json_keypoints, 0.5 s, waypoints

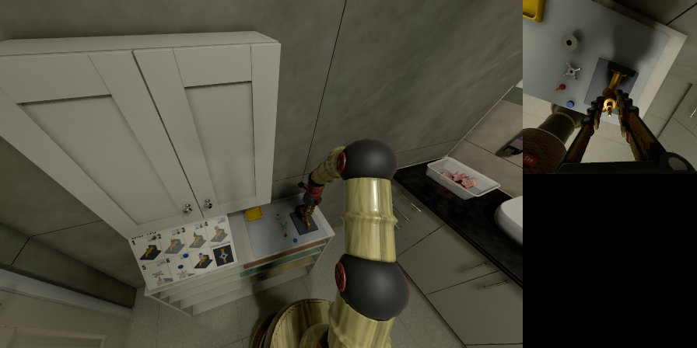R 602 -76 117, -1 0 -100, 64 -77 0, 26. Camera 61 190 964, 71 -1 -70, -2 -100 0
{"arm": {"points": [602.2, -76.5, 236.8, 586.8, -58.6, 116.9, 616.4, -94.3, 116.7]}}

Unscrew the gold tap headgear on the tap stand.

{"arm": {"points": [602.5, -77.0, 236.2, 592.0, -78.9, 116.3, 611.6, -75.0, 116.2]}}
